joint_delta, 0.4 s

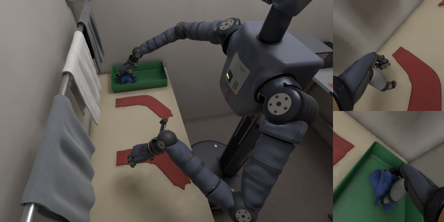R joints 56 59 -81 57 87 -26 -2, 609 -519 830, 1 0 -100, 100 -3 1, 89, tips 15 -5 124, 21 99 125, 4 99 125, -13 99 122, -28 99 105. L joints 29 37 -43 114 25 -77 38, 515 150 914, 0 0 -100, -98 21 0, 52, tips 15 -13 124, 21 -80 125, 4 -80 125, -13 -81 122, -27 -82 109. Torso joints 765. Base. Camera 463 497 1636, -9 -64 -76, -99 14 0

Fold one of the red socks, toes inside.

R506509500515489493513500t500500500i500500500m500501500r500500500l500500500 Lt500500500i500500500m500500500r500500500l500501500
